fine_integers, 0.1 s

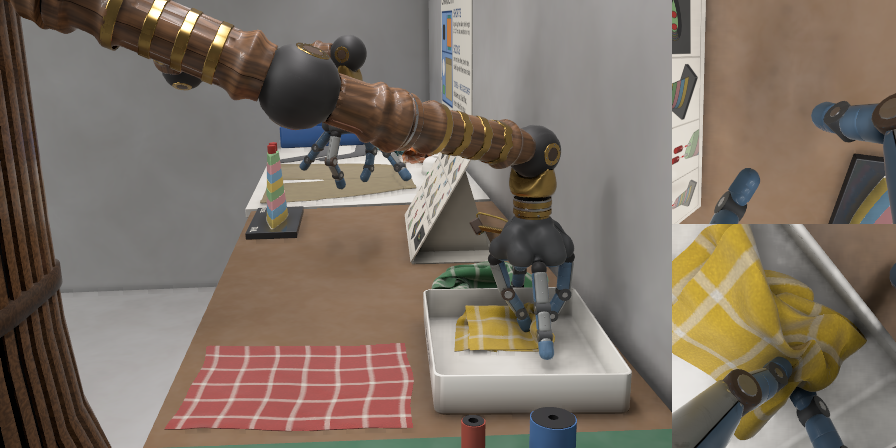R 833 -25 31, 0 0 -100, 100 1 0, 0, tips 0 -4 181, 116 0 177, -1 15 180, -124 0 174. L 533 530 168, 0 0 -100, -57 -82 0, 70, tips 0 45 179, 146 0 157, 0 -45 179, -146 0 158. Base. Camera 589 -1220 522, -5 97 -26, 100 5 -4
83320,-2485,3067,22140,22285,2,0,0,-413,18054,11578,8,17672,-57,1511,18004,-12384,-16,17425,53310,53014,16810,29958,-9386,-19,7017,0,4465,17891,14614,7,15725,21,-4512,17892,-14581,-7,15775,0,0,0

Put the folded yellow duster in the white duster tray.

83333,-2488,3090,22142,22283,4,0,0,2087,16354,11678,8,17672,43,-1990,15504,-12684,-16,17225,53312,53020,16804,29958,-9387,-21,6999,0,4426,17859,14621,7,15717,27,-4550,17868,-14612,-8,15791,1,-7,-5
